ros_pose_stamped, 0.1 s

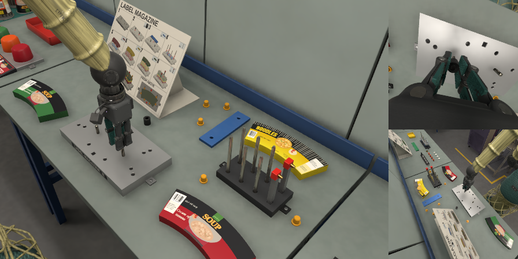R 581 -190 100, -1 0 -100, -18 98 0, 20. Base. Camera 341 -927 784, 42 63 -65, 83 -55 1
pose: {position: {x: 0.5809, y: -0.1904, z: 0.0996}, orientation: {x: 0.091, y: -0.996, z: -0.001, w: 0.004}}
gripper: {position: 0.0197}
base: {forward: 0.0000, left: 0.0000, turn_left: 0.000}

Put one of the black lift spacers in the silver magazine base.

pose: {position: {x: 0.5815, y: -0.1898, z: 0.0976}, orientation: {x: 0.091, y: -0.996, z: -0.001, w: 0.004}}
gripper: {position: 0.0091}
